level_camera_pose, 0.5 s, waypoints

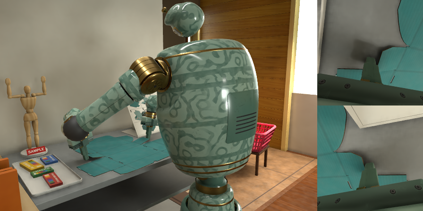R -72 468 1500, -15 98 -15, 67 21 71, 0. L -362 469 1195, 15 98 16, 67 -22 71, 0. Base. Camera 1209, 0 18 98, 100 2 0
R482617625485598485567521571000 L409617549515598516567478571000 B500500500

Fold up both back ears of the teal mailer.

R480614623470590469563543565000 L413614553529590531562457565000
